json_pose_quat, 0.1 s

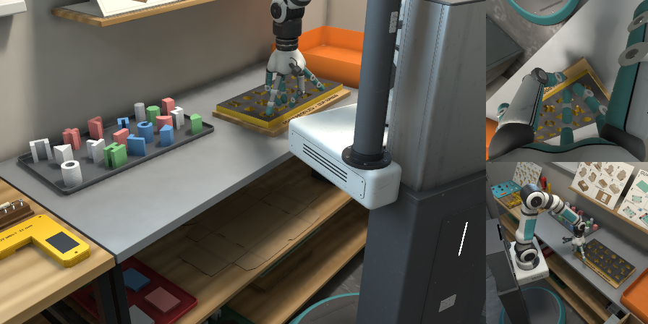R 429 48 880, -1 -1 -100, 95 31 -1, 21, tips 0 -19 147, 113 -36 129, 11 15 147, -11 15 147, -113 -36 129. Base. Camera -677 764 1410, 78 -41 -48, -47 -88 -2
{"arm": {"position": [0.429, 0.048, 0.880], "rotation": [0.000, 0.586, 0.810, -0.006], "gripper": 0.021, "thumb": [0.000, -0.019, 0.147], "index": [0.113, -0.036, 0.129], "middle": [0.011, 0.015, 0.147], "ring": [-0.011, 0.015, 0.147], "little": [-0.113, -0.036, 0.129]}, "base": [0.000, 0.000, 0.000]}

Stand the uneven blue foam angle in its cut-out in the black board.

{"arm": {"position": [0.440, 0.108, 0.879], "rotation": [0.000, 0.661, 0.750, 0.000]}}
